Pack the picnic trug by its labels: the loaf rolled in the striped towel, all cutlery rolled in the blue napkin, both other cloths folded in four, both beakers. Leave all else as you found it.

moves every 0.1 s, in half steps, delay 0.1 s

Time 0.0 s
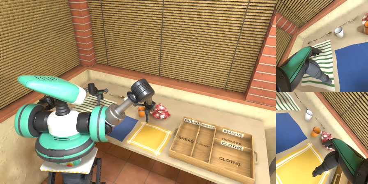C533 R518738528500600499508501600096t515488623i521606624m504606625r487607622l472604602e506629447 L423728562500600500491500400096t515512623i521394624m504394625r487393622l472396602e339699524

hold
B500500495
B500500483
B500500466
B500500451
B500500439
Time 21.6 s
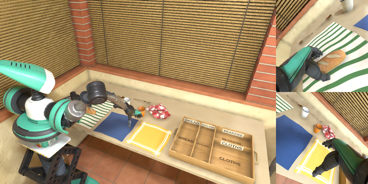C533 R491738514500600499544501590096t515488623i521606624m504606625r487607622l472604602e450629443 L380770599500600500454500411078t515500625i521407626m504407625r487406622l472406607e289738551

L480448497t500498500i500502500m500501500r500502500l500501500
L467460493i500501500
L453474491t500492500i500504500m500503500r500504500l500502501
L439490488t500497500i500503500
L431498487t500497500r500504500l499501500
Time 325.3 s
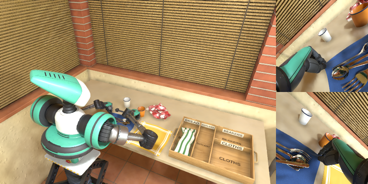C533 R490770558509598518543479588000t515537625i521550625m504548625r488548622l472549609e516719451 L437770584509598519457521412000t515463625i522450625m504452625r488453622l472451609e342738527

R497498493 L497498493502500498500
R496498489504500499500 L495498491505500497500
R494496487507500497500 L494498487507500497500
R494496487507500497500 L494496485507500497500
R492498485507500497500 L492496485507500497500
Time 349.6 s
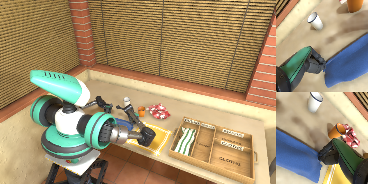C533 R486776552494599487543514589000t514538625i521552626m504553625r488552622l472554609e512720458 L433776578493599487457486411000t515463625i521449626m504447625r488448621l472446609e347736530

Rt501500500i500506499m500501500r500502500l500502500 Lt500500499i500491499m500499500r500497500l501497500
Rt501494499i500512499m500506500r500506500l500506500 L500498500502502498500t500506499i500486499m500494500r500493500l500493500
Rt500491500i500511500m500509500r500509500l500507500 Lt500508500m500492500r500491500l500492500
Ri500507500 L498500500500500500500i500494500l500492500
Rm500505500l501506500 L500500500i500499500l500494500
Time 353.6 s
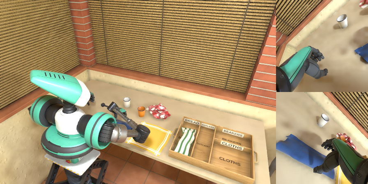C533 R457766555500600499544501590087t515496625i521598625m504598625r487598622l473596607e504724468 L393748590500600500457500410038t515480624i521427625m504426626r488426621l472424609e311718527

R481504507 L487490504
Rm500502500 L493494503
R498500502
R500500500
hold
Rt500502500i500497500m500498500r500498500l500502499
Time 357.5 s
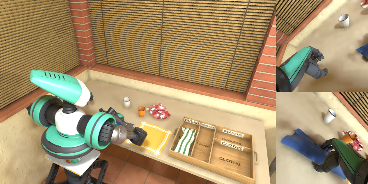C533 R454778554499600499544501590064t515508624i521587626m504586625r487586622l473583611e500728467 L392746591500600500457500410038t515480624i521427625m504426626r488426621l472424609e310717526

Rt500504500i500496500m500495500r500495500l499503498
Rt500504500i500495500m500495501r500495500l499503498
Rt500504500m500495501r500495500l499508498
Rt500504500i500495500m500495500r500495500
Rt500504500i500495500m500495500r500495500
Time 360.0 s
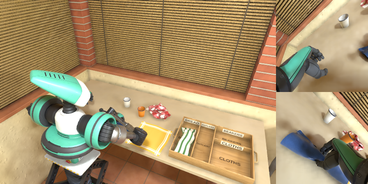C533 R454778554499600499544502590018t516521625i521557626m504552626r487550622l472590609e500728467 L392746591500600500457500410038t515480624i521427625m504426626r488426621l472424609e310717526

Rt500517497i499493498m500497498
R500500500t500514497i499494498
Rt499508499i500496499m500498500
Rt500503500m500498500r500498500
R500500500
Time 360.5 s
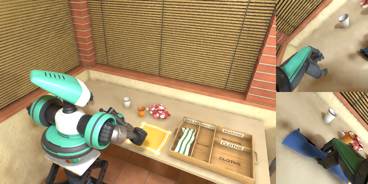C533 R454778554499600498544502590007t516530624i521554625m504551625r488549622l472590609e500728467 L392746591500600500457500410038t515480624i521427625m504426626r488426621l472424609e310717526

R500502500t500504499i500497499r500498500
Ri499496499m500498499r500498499
Rt499505499
R498502498t500506498m500498499
Rt500508498i500496499m500498499
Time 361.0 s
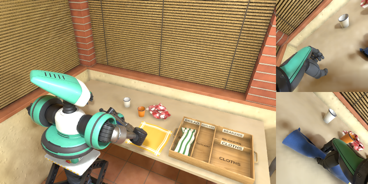C533 R454778554499600499544502590006t516530624i521553625m504550625r487548622l472590609e500729467 L392746591500600500457500410038t515480624i521427625m504426626r488426621l472424609e310717526

Rt500509498i500495499m501497500
Rt500509498i500494498m501497499
Rt500511497i500493497m501496498
R500504500t500512496m500496498
Rt500512497
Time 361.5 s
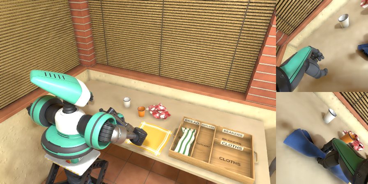C533 R454778554499600499544502590003t516532624i521552625m505549625r487548622l472590609e500729467 L392746591500600500457500410038t515480624i521427625m504426626r488426621l472424609e310717526

hold
hold
Ri499493498
hold
hold
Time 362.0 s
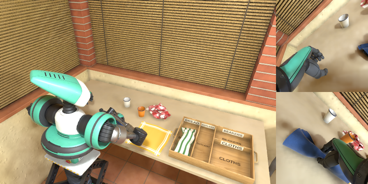C533 R454778554499600499544502590003t516532624i521551625m504548625r487548622l472590609e500729467 L392746591500600500457500410038t515480624i521427625m504426626r488426621l472424609e310717526

Rt500513496m500496499
Ri499493497
hold
Rm501496498
hold
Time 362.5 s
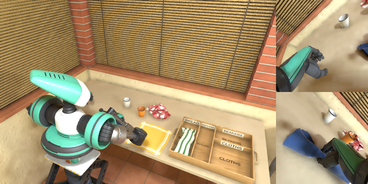C533 R454778554499600499544501590002t516532624i520551625m504548625r487548622l472590609e500729467 L392746591500600500457500410038t515480624i521427625m504426626r488426621l472424609e310717526

hold
hold
Rt500514496
hold
hold
hold
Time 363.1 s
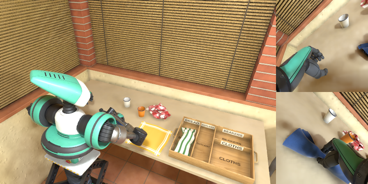C533 R454778554499600499544502590002t516532624i520551625m504548625r487548622l472590609e500729467 L392746591500600500457500410038t515480624i521427625m504426626r488426621l472424609e310717526

hold
Rt499502500i501500500m500501500l501497500
Rt499508498i500497499m500499499l501492500
Rt500513496i500494498m500497499l500487500
Rt500515495l500485500
Rl500484500
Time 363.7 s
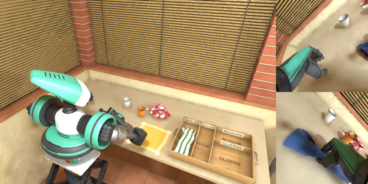C533 R454778554499600499544502590003t516532624i521551625m504548625r487548622l472579609e500729467 L392746591500600500457500410038t515480624i521427625m504426626r488426621l472424609e310717526

R500500500i499493497l500483500
R500498500l500483500 L500500500
R500494500m500496498l500483500
R500488500t499503500i501498500m500499500l500497500
R500480500t499508498i500495498m500497498l501498499
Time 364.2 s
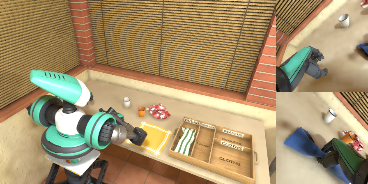C533 R454778554499600498544502590002t517533624i520552625m504548625r487548622l472555610e500729467 L392747591500600500457500410038t515480624i521427625m504426626r488426621l472424609e310717526

R500478500t500514496i500491497m501495498l501496499
R500476500t500516495i499490496
R500478500500500498500
R500478500
R500482500
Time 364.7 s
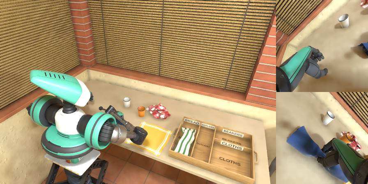C533 R454772554500600499544501590002t517533624i521552626m504549626r487548622l472549609e501727468 L392747591500600500457500410038t515480624i521427625m504426626r488426621l472424609e310717526

R500486500m500494497
R500492500
hold
hold
hold
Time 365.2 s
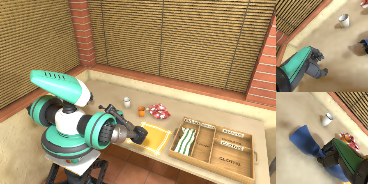C533 R454770554500600499544501590002t517533624i521552626m504549626r487548622l472549609e501727468 L392747591500600500457500410038t515480624i521427625m504426626r488426621l472424609e310717526

R500498498
hold
hold
hold
hold
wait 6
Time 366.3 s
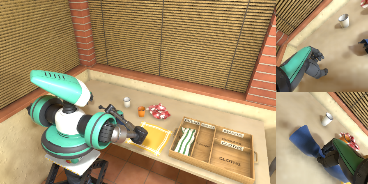C533 R454770554500600499544501590002t517533624i521552626m504549626r487548622l472549609e501727468 L392747591500600500457500410038t515480624i521427625m504426626r488426621l472424609e310717526

hold
hold
hold
hold
hold
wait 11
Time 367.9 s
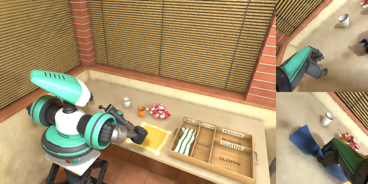C533 R454770554500600499544501590002t517533624i521552626m504549626r487548622l472549609e501727468 L392747591500600500457500410038t515480624i521427625m504426626r488426621l472424609e310717526

hold
hold
hold
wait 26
R500486500
R502474498502498500500
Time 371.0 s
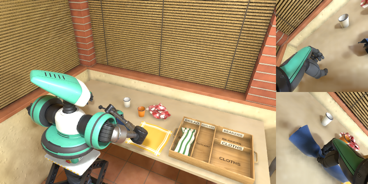C533 R454770554500600499544501590002t517533624i521552626m504549626r487548622l472549609e501727468 L392747591500600500457500410038t515480624i521427625m504426626r488426621l472424609e310717526

R504462499502496500500
R507456497502494500500
R511454496500492500500
R515456492500490500500e523478494
R522464491500486500500e529476484
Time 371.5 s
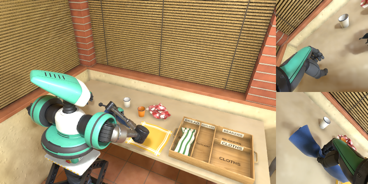C533 R455761554500600500540500592002t517533624i521552626m504549626r487548622l472549609e504724468 L392747591500600500457500410038t515480624i521427625m504426626r488426621l472424609e310717526

R528472488500482500500e532478475
R530478487500480500500
R533484485500480500500
R533484485500480500500
R533484485500480500500
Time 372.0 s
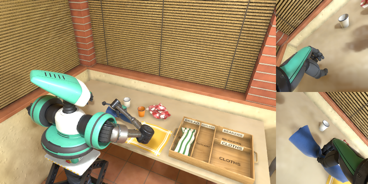C533 R463755551500600500525500597002t517533624i521552626m504549626r487548622l472549609e511719462 L392747591500600500457500410038t515480624i521427625m504426626r488426621l472424609e310717526

R532484487500478500500
R534484487500478500500
R535484485500480500500
R533484485500480500500
R533484485500480500500
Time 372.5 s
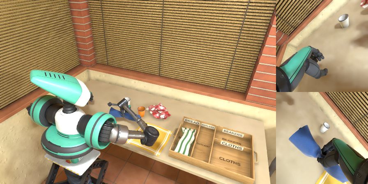C533 R471751547500600500506500600002t517533624i521552626m504549626r487548622l472549609e518714453 L392747591500600500457500410038t515480624i521427625m504426626r488426621l472424609e310717526

R533482485500480500500
R533484485500480500500
R534484487500480500500
R534484487500480500500
R533482485500478500500
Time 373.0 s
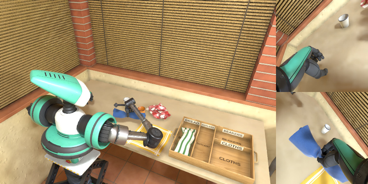C533 R480747544500600500488500599002t517533624i521552626m504549626r487548622l472549609e522709444 L392747591500600500457500410038t515480624i521427625m504426626r488426621l472424609e310717526

R533484485500478500500
R533486485500480500500
R533488485500480500500e510480477
R531492485500480500500e507480481
R531494485500480500500
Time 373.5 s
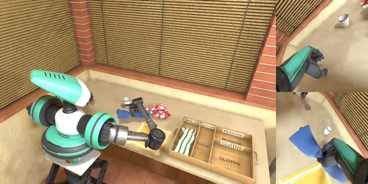C533 R490744540500600500467500594002t517533624i521552626m504549626r487547622l472549609e525703437 L392747591500600500457500410038t515480624i521427625m504426626r488426621l472424609e310717526

R528494486500480500500
R520498491
R507498497500496500500
R500498500
hold
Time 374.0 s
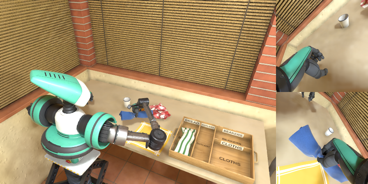C533 R494743538499600500457499590002t517533624i521552626m504549626r487547622l472549609e526702435 L392747591500600500457500410038t515480624i521427625m504426626r488426621l472424609e310717526

hold
hold
hold
R513498494498490498500
R524498490498482498500
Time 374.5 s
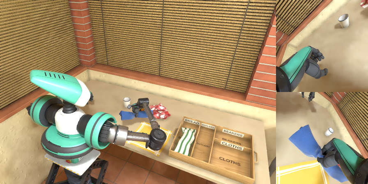C533 R494743538500600500456500590002t517533624i521552626m504549626r487547622l472549609e526702435 L392747591500600500457500410038t515480624i521427625m504426626r488426621l472424609e310717526

R530498487500478500500
R531498485500478500500
R531498485500480500500
R531498485500480500500
R531498485500480500500
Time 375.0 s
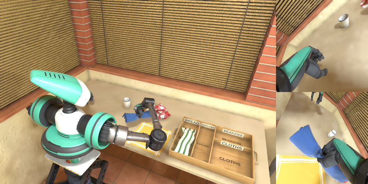C533 R503743534500600500440500580002t517533624i521552626m504549626r487547622l472549609e526701433 L392747591500600500457500410038t515480624i521427625m504426626r488426621l472424609e310717526

R531498485498478500500
R531498485498478500500
R530496487500480500500
R530496487500480498500
R531498485500480498500
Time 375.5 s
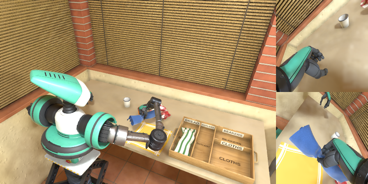C533 R510743531500600500427500569002t517533624i521552626m504549626r487547622l472549609e526701433 L392747591500600500457500410038t515480624i521427625m504426626r488426621l472424609e310717526

R531498485500480500500
R531498485498480500500
R530498487498478500500
R529498484500478500500
R529498484500480500500
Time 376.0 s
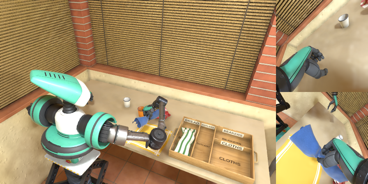C533 R519743527500600500414500552002t517533624i521552626m504549626r487547622l472549609e526702436 L392747591500600500457500410038t515480624i521427625m504426626r488426621l472424609e310717526

R531498485500480498500
R531498485500480498500
R531498485498480500500
R528498486498480500500
R526498488500482500500
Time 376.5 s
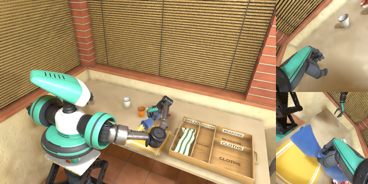C533 R526743523500600500407500537002t517533624i521552626m504549626r487547622l472549609e526702439 L392747591500600500457500410038t515480624i521427625m504426626r488426621l472424609e310717526

R522498487500484498500
R518498491500486500500
R513498494498490500500
R509498495498494500500
R505498497500496498500
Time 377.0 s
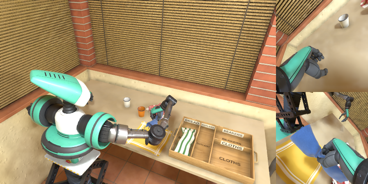C533 R532743520500600499403500524002t517533624i521552626m504549626r487547622l472549609e525701443 L392747591500600500457500410038t515480624i521427625m504426626r488426621l472424609e310717526

R502498498
hold
hold
hold
hold
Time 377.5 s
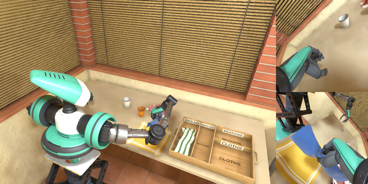C533 R533743520500600500403500522002t517533624i521552626m504549626r487547622l472549609e525701443 L392747591500600500457500410038t515480624i521427625m504426626r488426621l472424609e310717526

hold
hold
B500495500
B501487500
B503478500
B504469500
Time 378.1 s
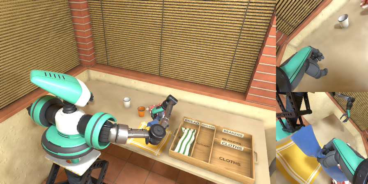C533 R535742519501600500403501522002t517533624i521552626m504549626r487547622l472549609e530701441 L394747590500600500457500410038t515480624i521427625m504426626r488426621l472424609e314717525

B504460501
B505453501
B506447501
B507441501
B507437501
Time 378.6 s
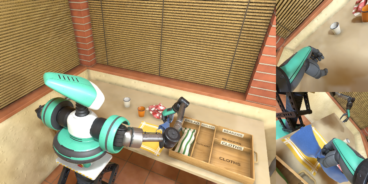C533 R555743512501600500403501522002t517533624i521552626m504549626r487547622l472549609e548701435 L413747583500600500457500410038t515480624i521427625m504426626r488426621l472424609e332717518

B507435501
B507434501
B507434501
B507436501
B507439501
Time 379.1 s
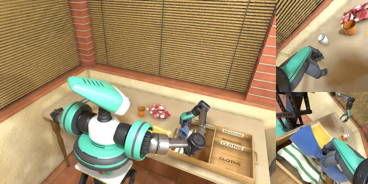C533 R587743501500600500402500522002t517533624i521552626m504549626r487547622l472549609e580701424 L445746571500600500457500410038t515480624i521427625m504426626r488426621l472424609e364717506

B506443501
B505449501
B505457500
B504465500
B503473500
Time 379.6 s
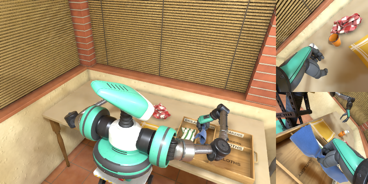C533 R615743491500600500402500522002t517533624i521552626m504549626r487547622l472549609e609701414 L474746561499600500457500410038t515480624i521427625m504426626r488426621l472424609e393717495

B502483501
B501492500
hold
hold
hold
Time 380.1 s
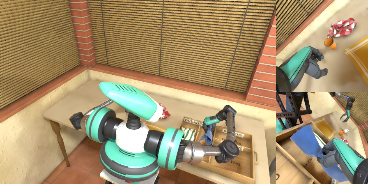C533 R621743489500600500402500522002t517533624i521552626m504549626r487547622l472549609e614701412 L479746559499600500457500410038t515480624i521427625m504426626r488426621l472424609e398717493

hold
hold
hold
hold
hold
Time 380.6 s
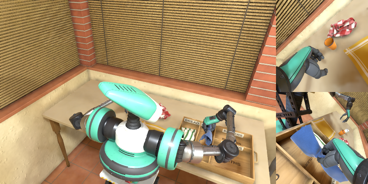C533 R621743489500600500402500522002t517533624i521552626m504549626r487547622l472549609e614701412 L479747559500600500457500410038t515480624i521427625m504426626r488426621l472424609e398717493

hold
hold
hold
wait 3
R500510500
R502522498500500498500
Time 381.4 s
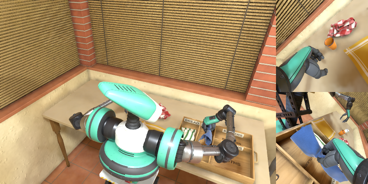C533 R621744489500600500402500522002t517533624i521552626m504549626r487547622l472549609e614701412 L479747559500600500457500410038t515480624i521427625m504426626r488426621l472424609e398717493

R506534499
R506538499499502496500
R504542501
R504542501501500496500
R504542499501500496500
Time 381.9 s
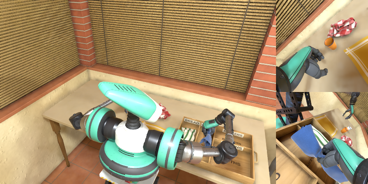C533 R622754489503600499403503522002t517533624i521552626m504549626r487547622l472549609e613704412 L479747559500600500457500410038t515480624i521427625m504426626r488426621l472424609e398717493

R502540498
R500542498499500496500
R502540500499500494500
R500534500
R500524500
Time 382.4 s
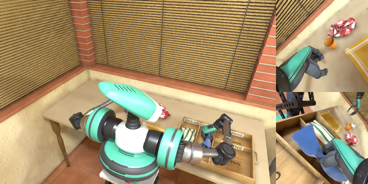C533 R623764489506600498403506523002t517533624i521552626m504549626r487547622l472549609e612707413 L479747559500600500457500410038t515480624i521427625m504426626r488426621l472424609e398717493

hold
hold
R500498500
hold
hold
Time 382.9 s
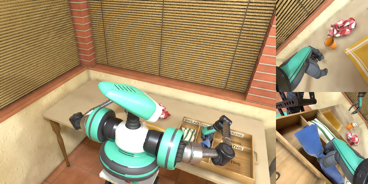C533 R623767489506600499403507523002t517533624i521552626m504549626r487547622l472549609e611708413 L479747559500600500457500410038t515480624i521427625m504426626r488426621l472424609e398717493

hold
hold
hold
hold
hold
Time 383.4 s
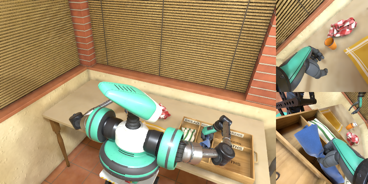C533 R623767489506600499403507523002t517533624i521552626m504549626r487547622l472549609e611708413 L479747559500600500457500410038t515480624i521427625m504426626r488426621l472424609e398717493

hold
hold
hold
hold
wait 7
R498498500500498498500
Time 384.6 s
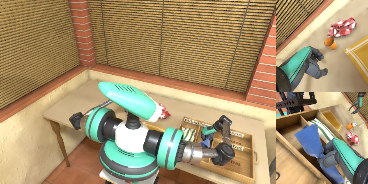C533 R623767489506600499403507523002t517533624i521552626m504549626r487547622l472549609e611708413 L479747559500600500457500410038t515480624i521427625m504426626r488426621l472424609e398717493

R498500500500494498500
R500500500500492500500
R500500500500490500500
R500502500500490500500
R498502500500490500500
